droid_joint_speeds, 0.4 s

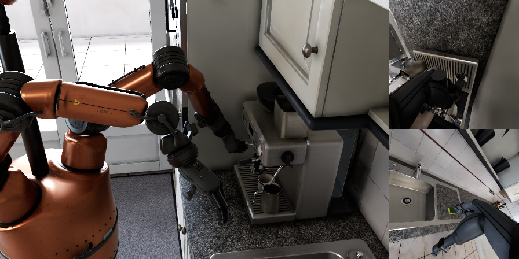R joints -29 40 3 73 -47 51 50, 587 39 408, 0 0 -100, 100 0 0, 81, tips 13 -10 103, 18 89 104, 3 90 105, -11 90 102. L joints 5 46 -65 116 -49 -32 -57, 328 605 156, 10 89 -45, -57 42 71, 0, tips 12 -38 101, 16 -42 105, 4 -40 103, -11 -47 102. Torso joints 302. Camera 961 -482 1000, -52 67 -53, 79 61 -1

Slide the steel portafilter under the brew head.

[0.00, 0.00, 0.00, 0.00, 0.00, 0.00, 0.00, 0.00, 0.000, 0.000, 0.000, 0.000, 0.000, 0.000, 0.000, 0.000, 0.000, 0.000, 0.000, 0.000, -0.20, -0.12, -0.18, 0.34, 0.11, -0.13, -0.20, 1.00, 0.003, -0.007, -0.008, -0.003, 0.008, -0.005, -0.001, 0.006, -0.001, 0.002, 0.003, 0.000, 0.000]
